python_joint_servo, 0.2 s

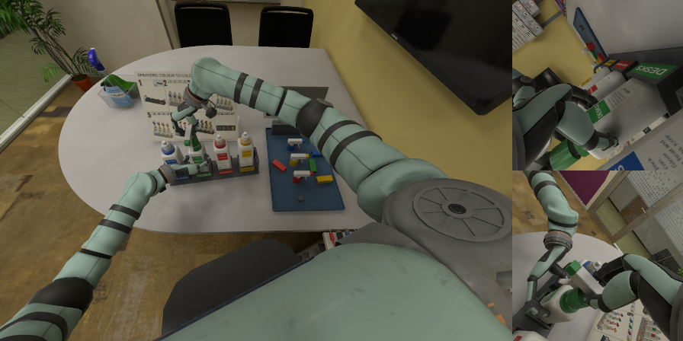R joints 71 30 -50 74 104 -79 -3, 558 -5 241, 1 -1 -100, 28 96 -1, 14, tips 13 26 104, 20 53 105, 5 53 105. L joints 34 23 -36 77 118 -39 -148, 548 -2 127, 83 -50 -24, 52 85 0, 50, tips 13 -8 105, 17 -71 105, 3 -71 105. Torso joints 285. Base. Head -24 53. Camera 103 -30 650, 49 -24 -84, -40 -92 3
right.servo_j([1.245, 0.516, -0.866, 1.284, 1.811, -1.379, -0.048])
right.gripper.move(0.014)
right.move_thumb(0.013, 0.026, 0.104)
right.move_index(0.020, 0.053, 0.105)
right.move_middle(0.005, 0.053, 0.105)
left.servo_j([0.585, 0.399, -0.631, 1.352, 2.064, -0.689, -2.588])
left.gripper.move(0.050)
left.move_thumb(0.013, -0.008, 0.105)
left.move_index(0.017, -0.071, 0.105)
left.move_middle(0.003, -0.071, 0.105)
torso.move(0.285)
base.move(0.000, 0.000, 0.000)
head.move(-0.414, 0.918)

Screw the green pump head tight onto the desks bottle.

right.servo_j([1.246, 0.514, -0.865, 1.275, 1.813, -1.380, -0.055])
right.gripper.move(0.000)
right.move_thumb(0.014, 0.036, 0.101)
right.move_index(0.020, 0.049, 0.104)
right.move_middle(0.005, 0.050, 0.104)
left.servo_j([0.585, 0.401, -0.634, 1.353, 2.062, -0.690, -2.586])
left.gripper.move(0.035)
left.move_thumb(0.017, -0.045, 0.094)
left.move_index(0.017, -0.047, 0.100)
left.move_middle(0.004, -0.059, 0.103)
